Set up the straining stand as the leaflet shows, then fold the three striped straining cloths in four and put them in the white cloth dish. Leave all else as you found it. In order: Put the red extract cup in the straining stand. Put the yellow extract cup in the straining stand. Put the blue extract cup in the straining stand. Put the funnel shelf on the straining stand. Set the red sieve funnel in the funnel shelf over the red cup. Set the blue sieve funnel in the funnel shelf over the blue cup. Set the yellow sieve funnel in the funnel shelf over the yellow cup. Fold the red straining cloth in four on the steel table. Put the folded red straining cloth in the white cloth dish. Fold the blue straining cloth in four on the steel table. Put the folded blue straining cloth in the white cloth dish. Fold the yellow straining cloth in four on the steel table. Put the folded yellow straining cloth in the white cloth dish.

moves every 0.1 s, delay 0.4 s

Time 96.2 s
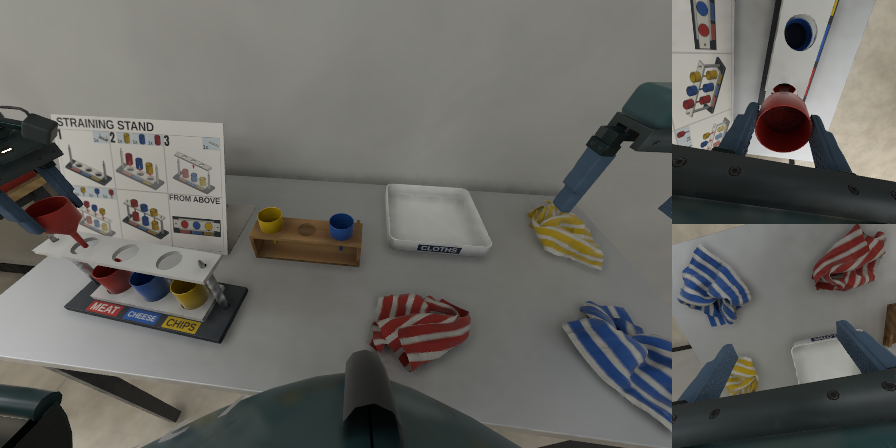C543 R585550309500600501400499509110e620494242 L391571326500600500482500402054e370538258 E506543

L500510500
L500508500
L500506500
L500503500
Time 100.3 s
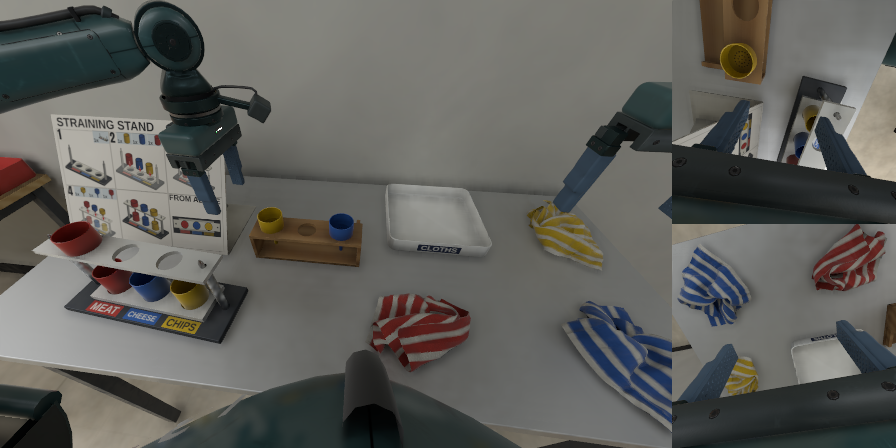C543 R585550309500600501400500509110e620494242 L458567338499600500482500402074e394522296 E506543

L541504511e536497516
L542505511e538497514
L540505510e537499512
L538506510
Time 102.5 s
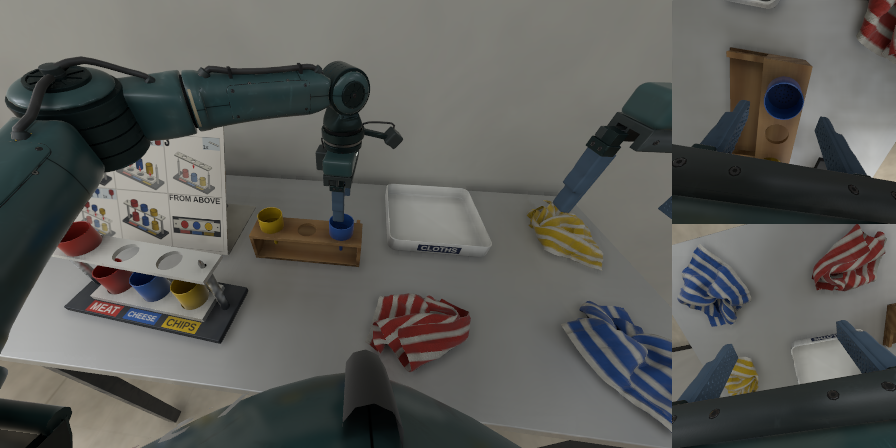C543 R585550309500600501400499509110e620494242 L505584352500600500482500402074e438527317 E506543

L500517500
L500513501
L500509500
L500504500
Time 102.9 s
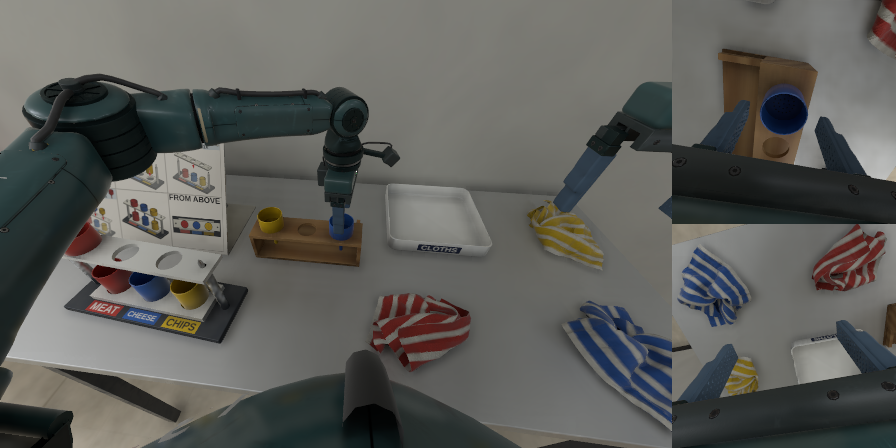C543 R585549309499600501400499510110e620494242 L505593352500600500482500402074e439530317 E506543

hold
hold
L500500500500500500497
hold
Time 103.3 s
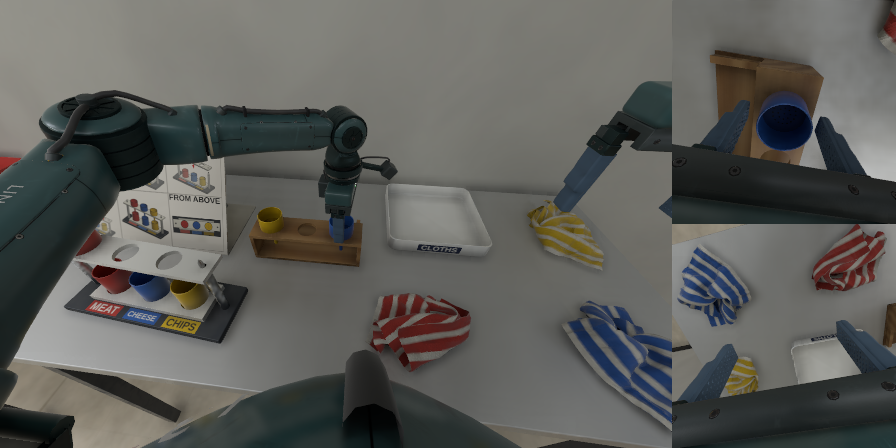C543 R585549309500600501400499509110e620494242 L505599352500600500482500402074e439534318 E506543

L500500500500500500497
hold
L500500500500500500497
hold
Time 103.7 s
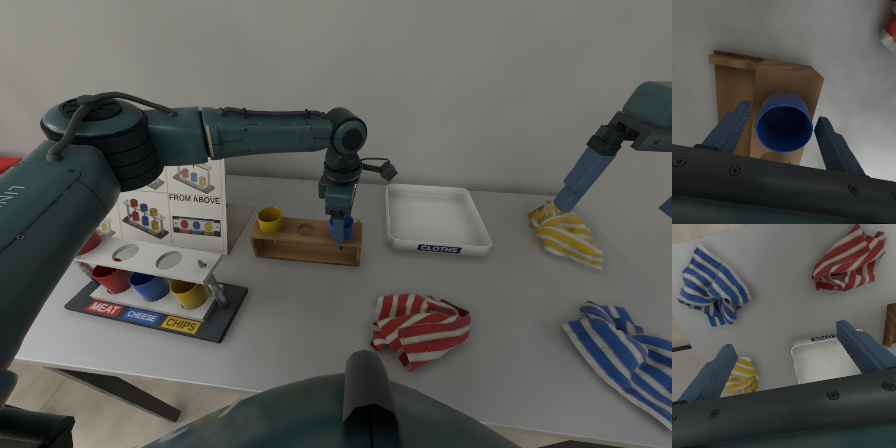C543 R585549309500600501400499509110e620494242 L505599352500600500482500402070e439534318 E506543

L500500500500500500497
hold
L500500500500500500497
hold
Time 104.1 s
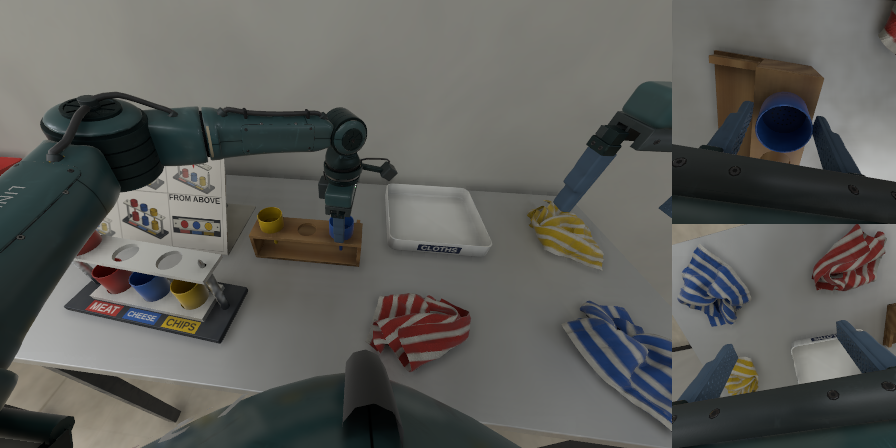C543 R585549309500600501400499509110e620494242 L505599352500600500482500402066e439534318 E506543

L500500500500500500497
hold
L500500500500500500497
hold
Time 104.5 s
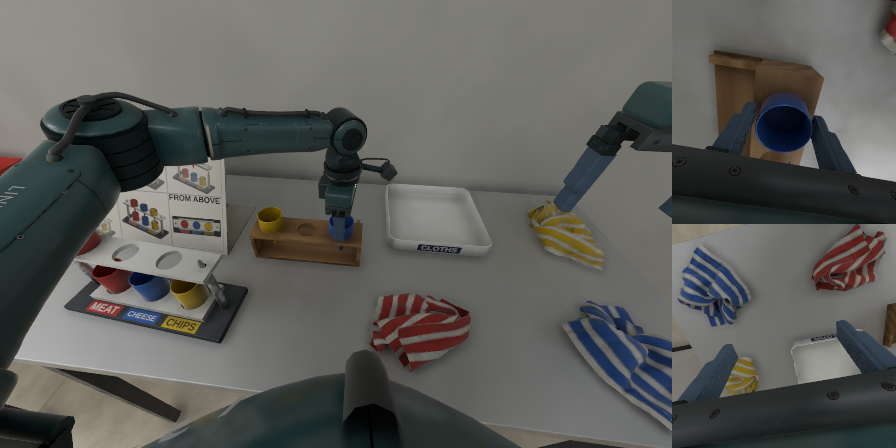C543 R585549309500600501400499509110e620494242 L505599352500600500482500402060e439534318 E506543

L501500500500500500497
hold
L500500500
hold
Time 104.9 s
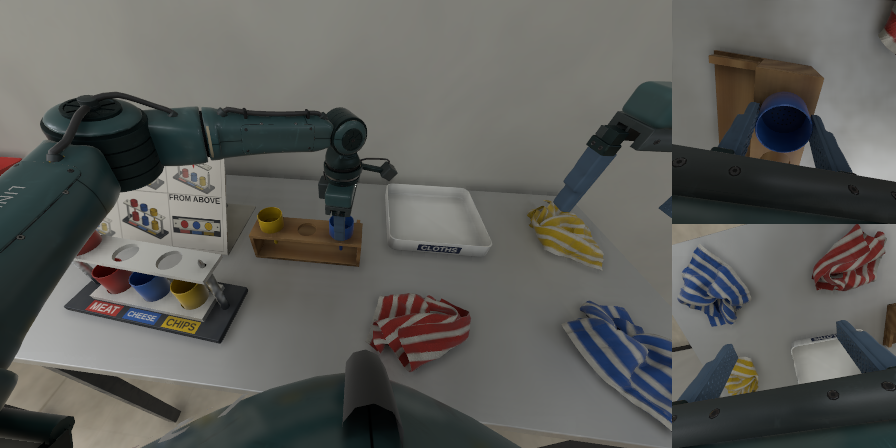C543 R585549309500600501400499509110e620494242 L505599352500600500482500402054e439534318 E506543

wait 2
L500494500
L500487500
L500479500
L500474500
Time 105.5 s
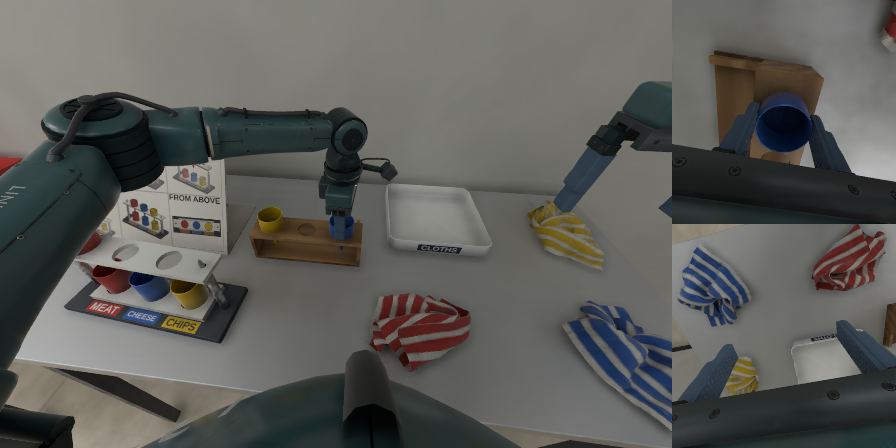C543 R585549309500600501400499509110e620494242 L505599352500600500482500402053e439534318 E506543

L500467500
L499461500e500477496
L496460498e497477495
L490463496
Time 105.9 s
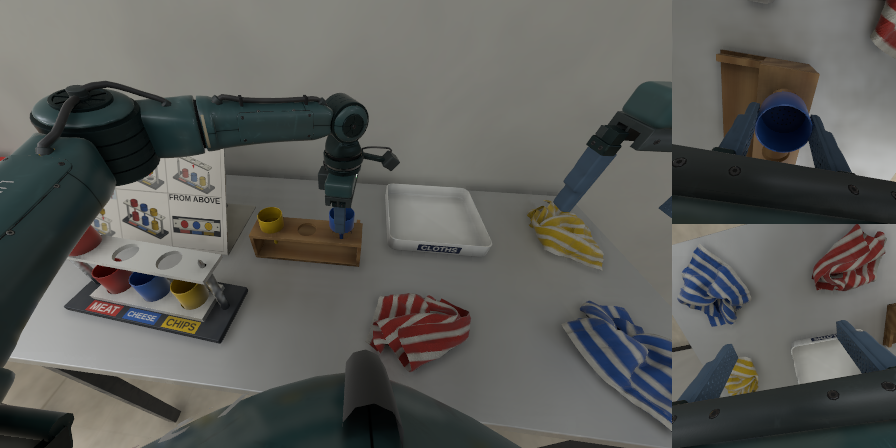C543 R585549309500600501400499509110e620494242 L505593352500600500482500402053e439531317 E506543

L479471493
L469480489
L463482487
L462483487
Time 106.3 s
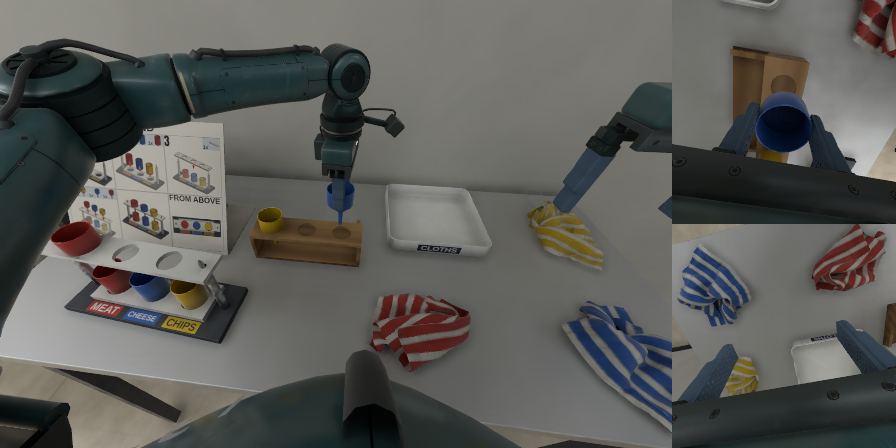C543 R585550309500600501400499509110e620494242 L504576351500600500482500402053e438523316 E506543

L462483487
L462484487e465493483
L462486487
L460489487
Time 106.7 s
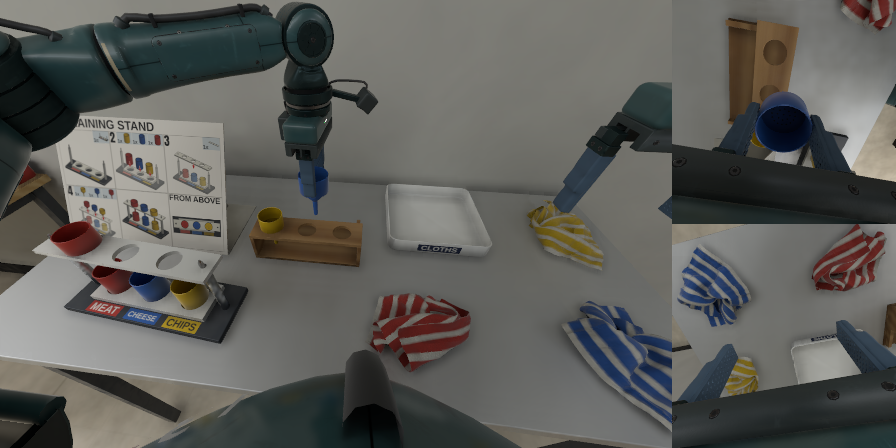C543 R585550309499600501400499509110e620494242 L490566346500600500482500402053e426519312 E506543

L459493488
L458497489
L458499489
L458500488
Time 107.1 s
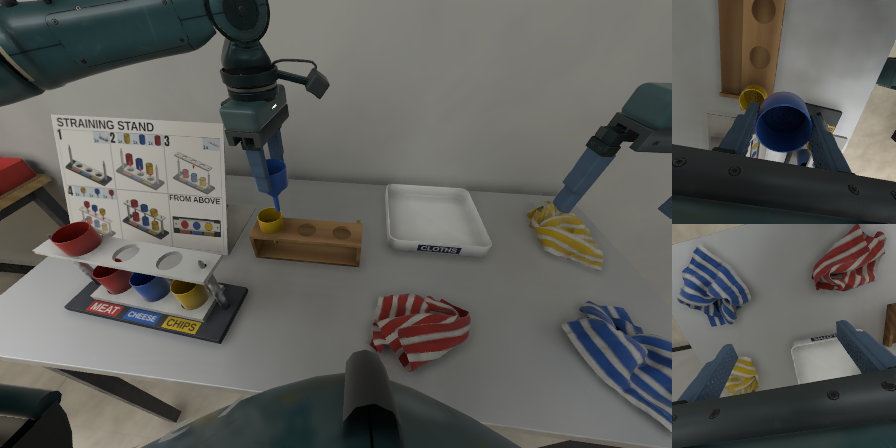C543 R585550309499600501400499509110e620494242 L473560340500600500482500402053e410516305 E506543

L458500488e472507473
L458500489500500501500e474507472
L458499489
L459500488
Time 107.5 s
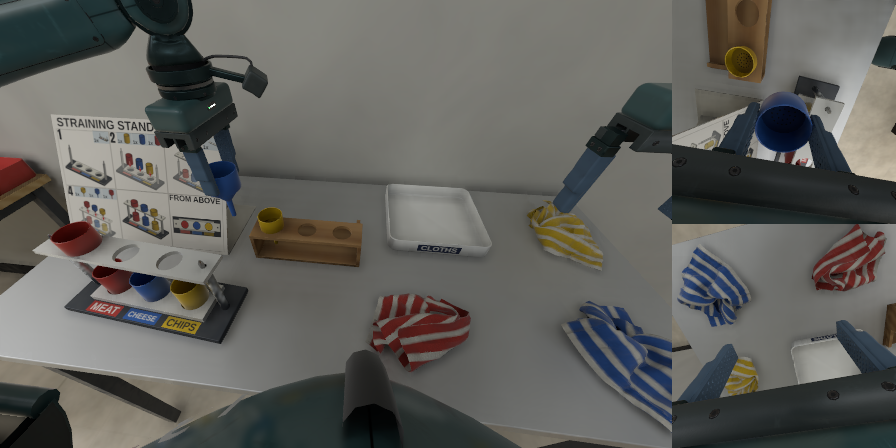C543 R585550309499600501400499509110e620494242 L454559335501600500482500402053e395519296 E506543

L459500489
L461499489
L466500490
L470502491
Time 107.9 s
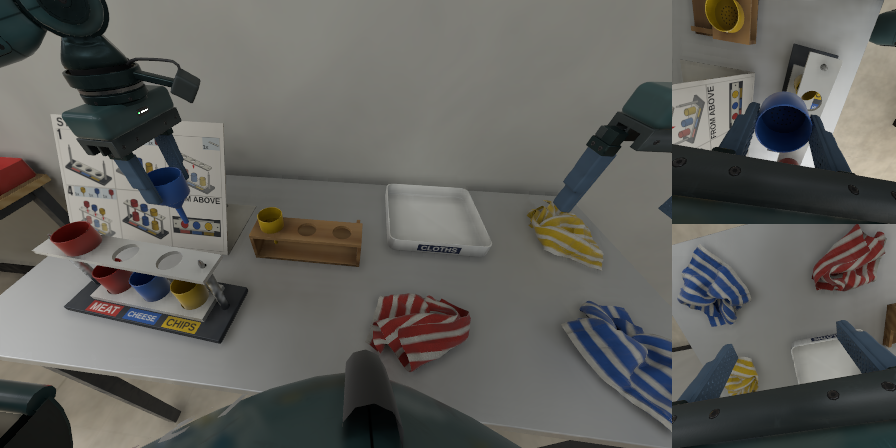C543 R585550309499600501400499509110e620494242 L436558330500600500482500402053e383523283 E506543

L476505493
L482508493
L487508494
L491506496
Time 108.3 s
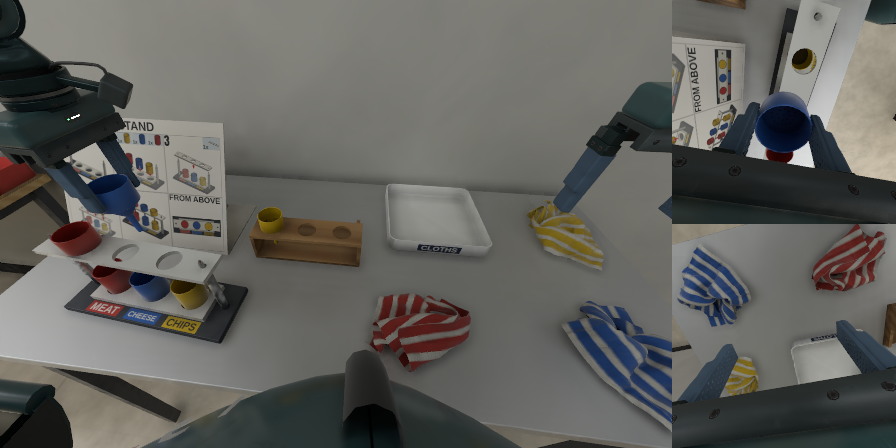C543 R585550309499600501400499509110e620494242 L420559325500600500482500402053e376529272 E506543

L495503498
hold
hold
hold
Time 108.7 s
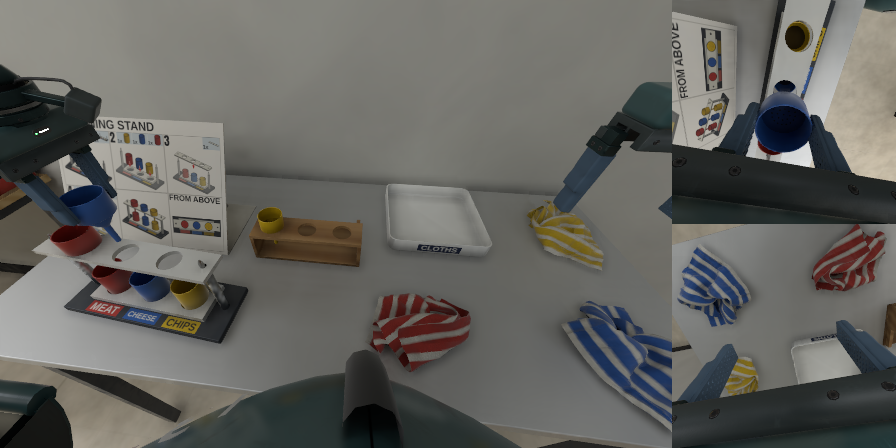C543 R585550309499600501400499509110e620494242 L412561322500600500482500402053e372533265 E506543

L501503501
L501506501
L501510500
L500513500
L500517501
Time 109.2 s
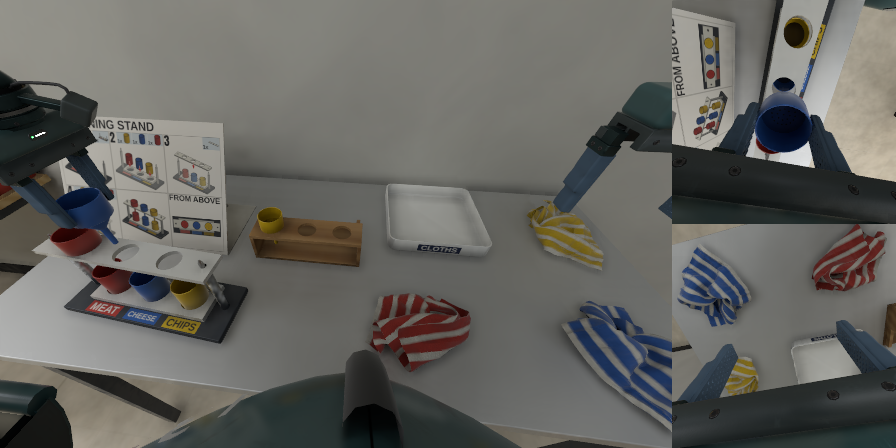C543 R585550309500600501400499509110e620494242 L411562322500600500482500402053e372534264 E506543

L501520501
L501521500
L500520500
L500518500
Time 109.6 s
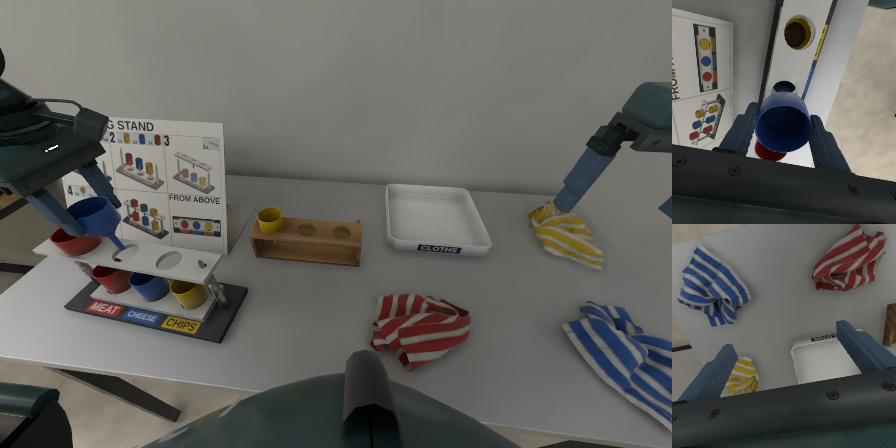C543 R585550309500600501400499509110e620494242 L411567322500600500482500402053e372535263 E506543

L500516500
L500513500
L500511500
L500508500
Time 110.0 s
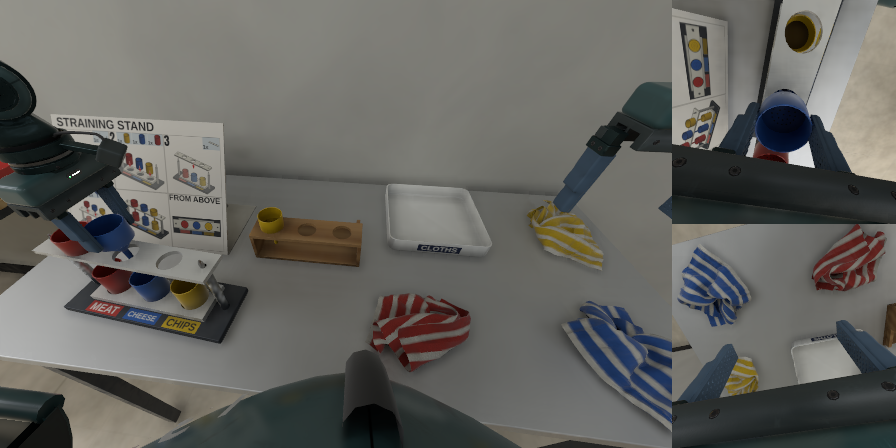C543 R585550309500600501400499509110e620494242 L412576322500600500482500402053e371537261 E506543

L500506500
hold
hold
L500500500500500500520
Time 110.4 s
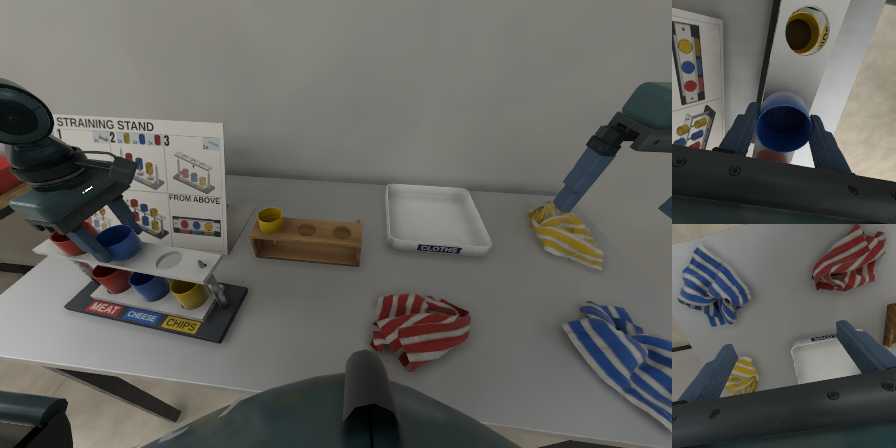C543 R585550309500600501400499509110e620494242 L412582322500600500482500402053e371538260 E506543

hold
hold
hold
hold
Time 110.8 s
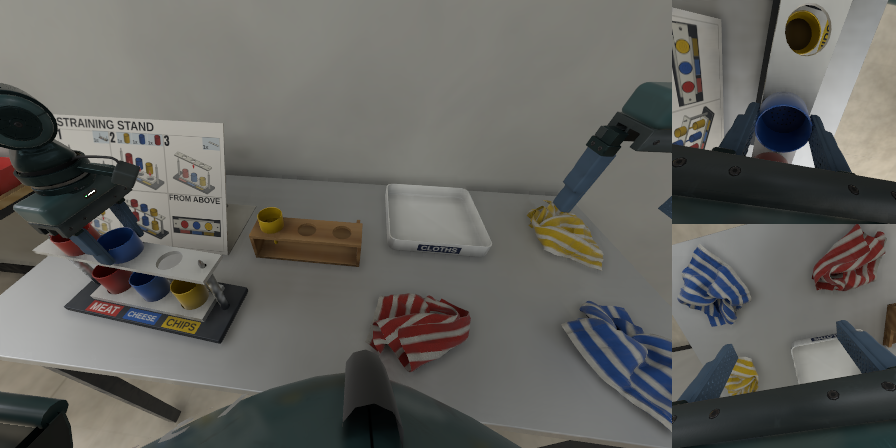C543 R585550309500600501400499509110e620494242 L412583322500600500482500402053e371538260 E506543

hold
L500495500
L500488500
L500481500
L501477501
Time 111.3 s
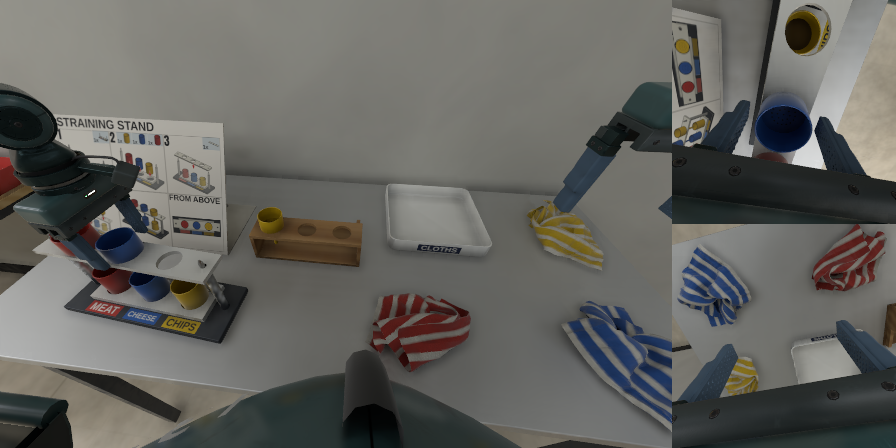C543 R585550309500600501400499509110e620494242 L412583322500600500482500402073e371538260 E506543

L506475503e503491508
L514477507e506487516
L524484512e509486523
L533491516
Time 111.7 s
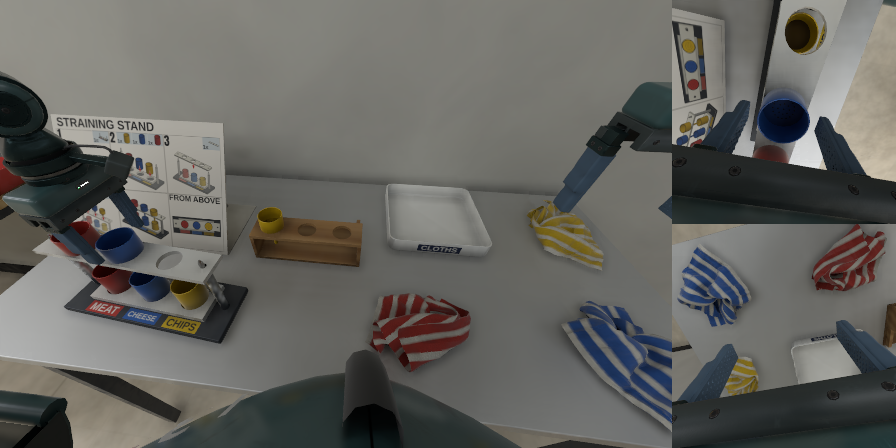C543 R585550309500600501400499509110e620494242 L412578322500600500482500402073e371537261 E506543

L537495519
L537496519
L537497519
L536498520
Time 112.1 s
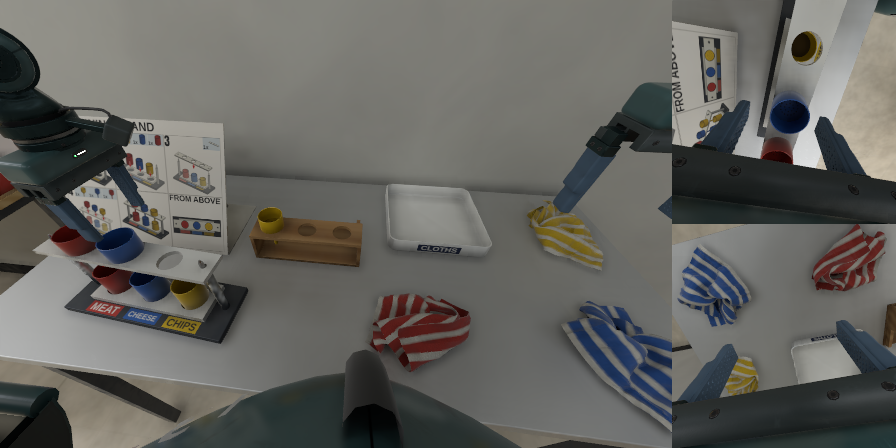C543 R585550309500600501400500509110e620494242 L418569325500600500482500402073e374533268 E506543

L535502522
L534506524e525491527
L533508525
L532508525
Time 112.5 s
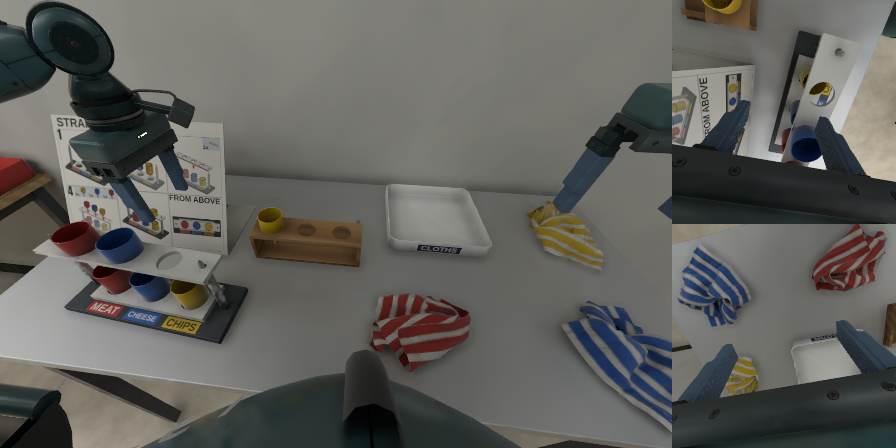C543 R585550309500600501400500509110e620494242 L434567334500600500482500402073e382527282 E506543

L530509523
L528510521
L522513516
L516517512
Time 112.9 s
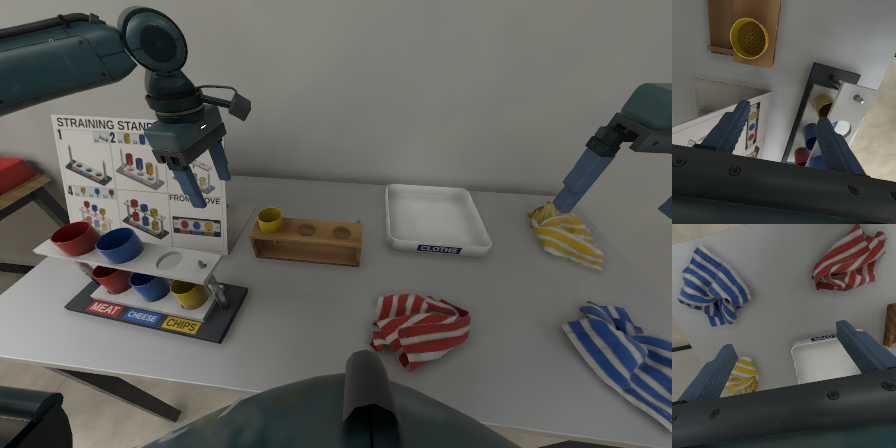C543 R585550309500600501400500509110e620494242 L449569344499600500482500402073e394523295 E506543

L510518508
L507517505
L505514503
L503510502
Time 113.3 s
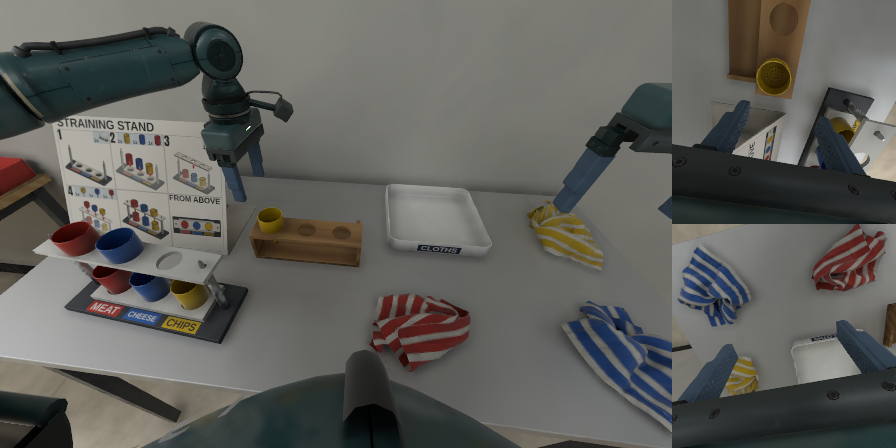C543 R585550309500600501400500509110e620494242 L461573353499600500482500402073e405524305 E506543

L502506501
hold
L500499500
hold
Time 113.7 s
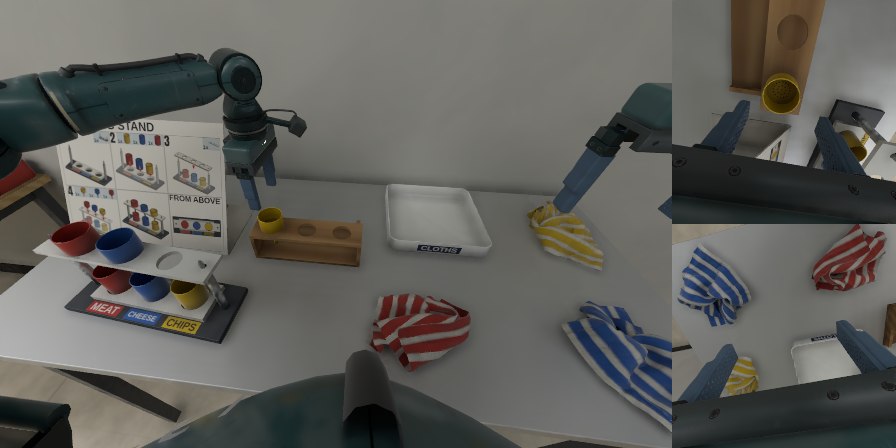C543 R585550309500600501400499509110e620494242 L465581356500600500482500402073e408527307 E506543

hold
hold
L500505500
L500510500e500501500
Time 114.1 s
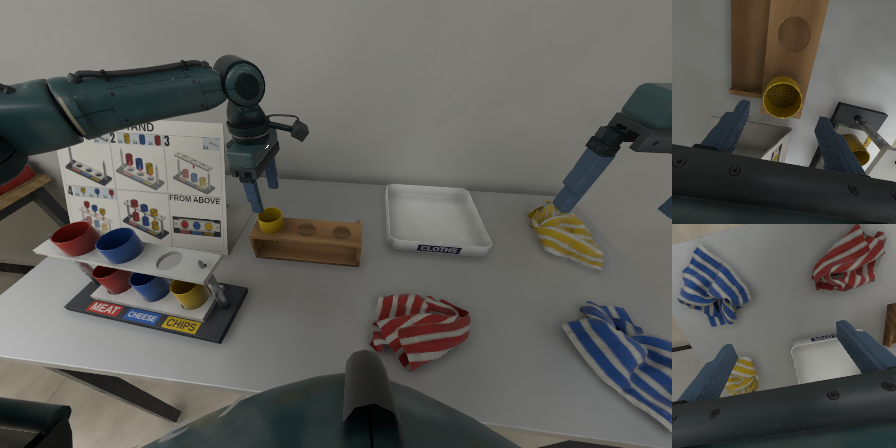C543 R585550309500600501400499509110e620494242 L465582356499600500482500402073e408528308 E506543

L500516501e500502500
L500519501
L500522501
L500523501
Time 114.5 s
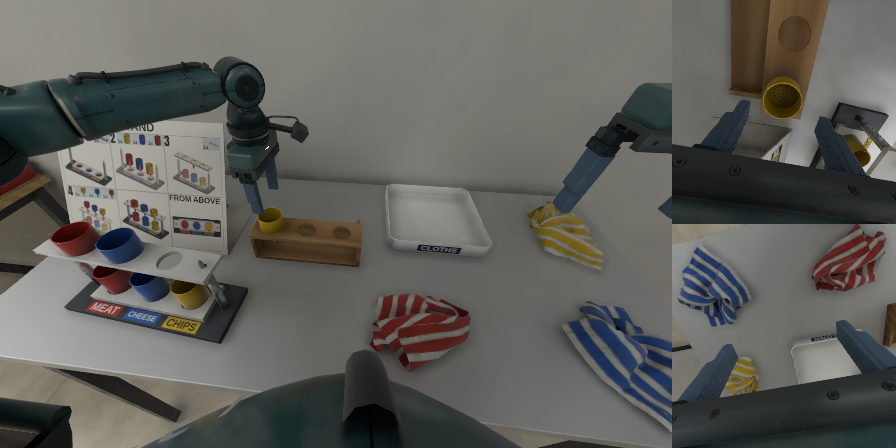C543 R585550309500600501400499509110e620494242 L465584356500600500482500402073e408528308 E506543

L500520501
L501516500
L500512500
L500509500
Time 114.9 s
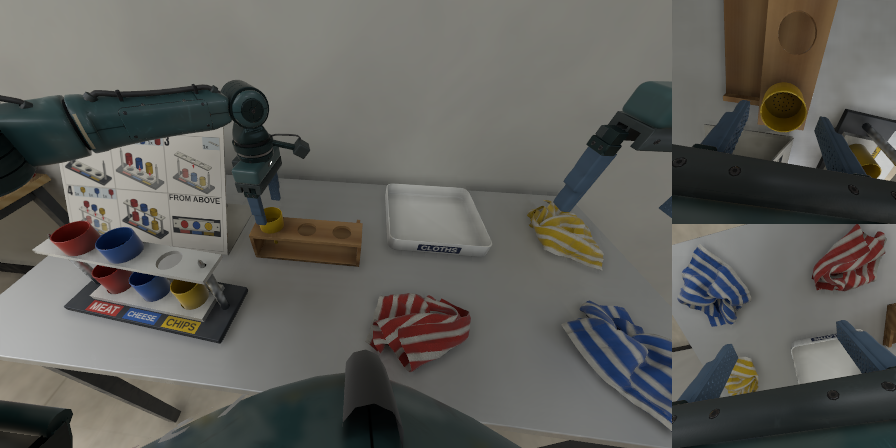C543 R585549309500600501400499509110e620494242 L465592357500600500482500402073e408530308 E506543

L500505501
hold
L500500500
hold
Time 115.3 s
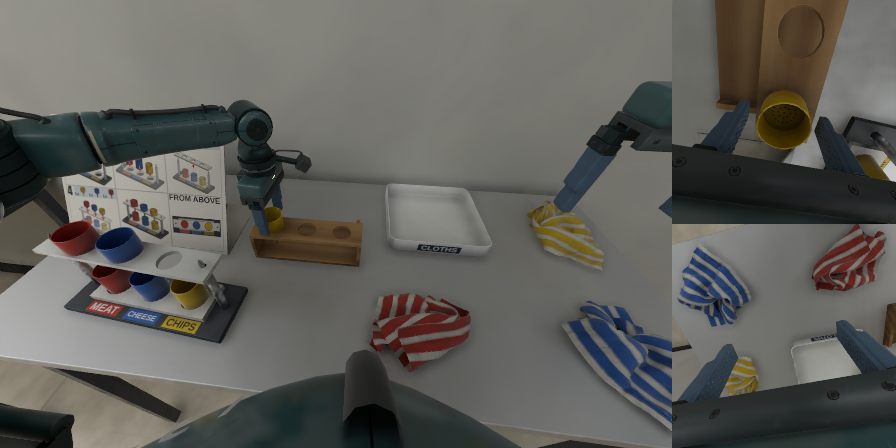C543 R585549309500600501400499509110e620494242 L465599357499600500482500402073e409534309 E506543

L500500500500500499497
hold
L500500500500500500497
hold
L500500500500500500497
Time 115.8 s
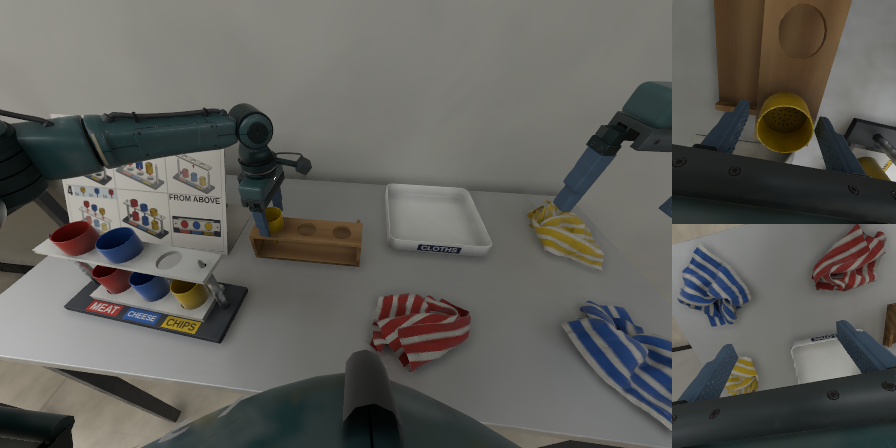C543 R585549309500600501400499509110e620494242 L465600357500600500482500402073e409535309 E506543

hold
L500500500500500500497
hold
L500500500500500500497
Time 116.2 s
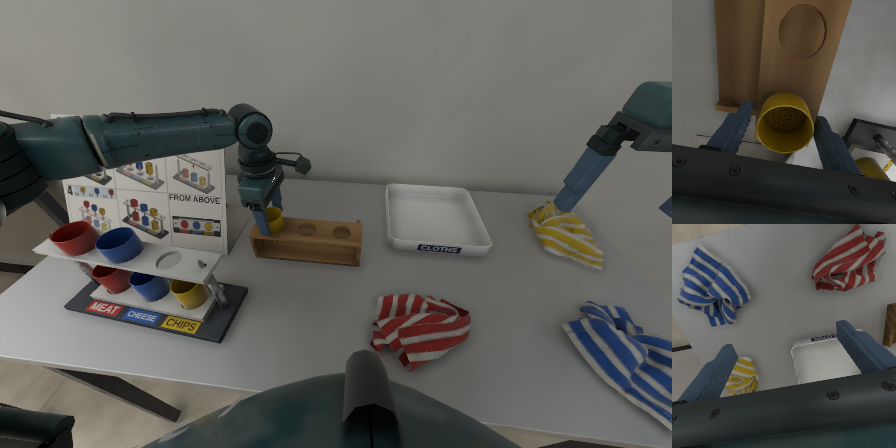C543 R585549309500600501400499509110e620494242 L465600357500600500482500402064e409535309 E506543

hold
L500500500500500500497
hold
L500500500500500500497
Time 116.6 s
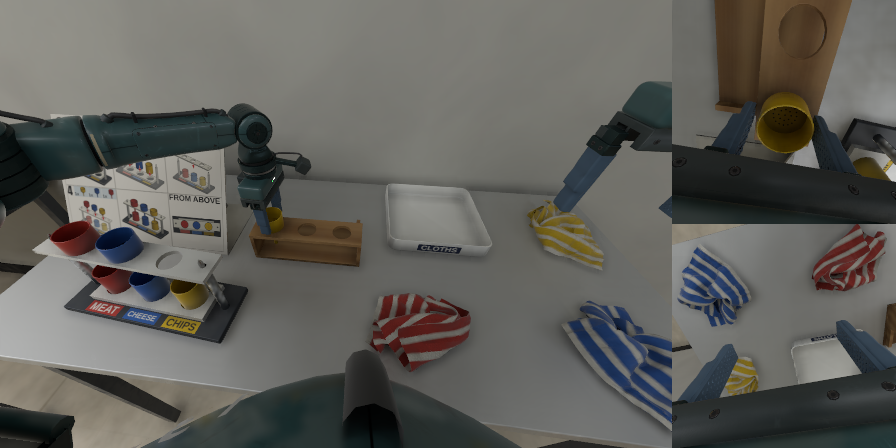C543 R585549309500600501400499509110e620494242 L465600357500600500482500402058e409535309 E506543

hold
L500500500500500500497
hold
hold
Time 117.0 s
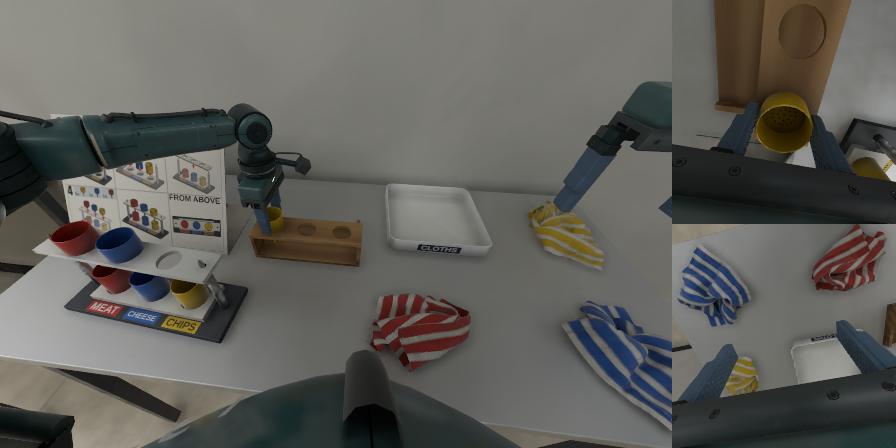C543 R585549309500600501400499509110e620494242 L465600357500600500482500402053e409535309 E506543

hold
L500494500
L500488500
L500481500
L500476500
L500469500
L500464499e501483498
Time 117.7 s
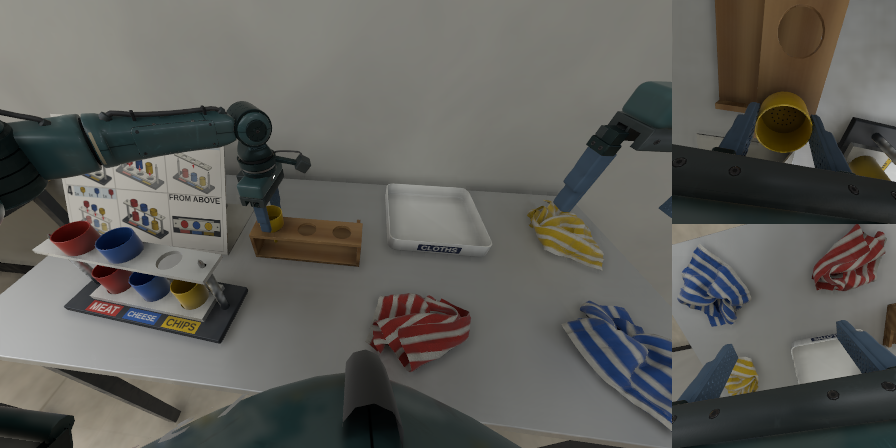C543 R585549309500600501400499509110e620494242 L465598357500600500482500402053e409535309 E506543

L499461498e501480497
L497462496e500481496
L491467489
L485471481
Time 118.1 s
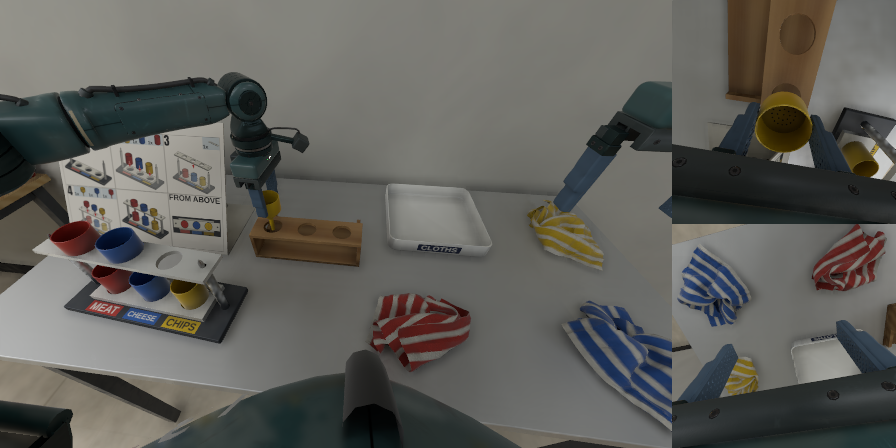C543 R585549309500600501400499509110e620494242 L465586357500600500482500402053e408531308 E506543

L481474476
L479475474
L479479473
L478484472
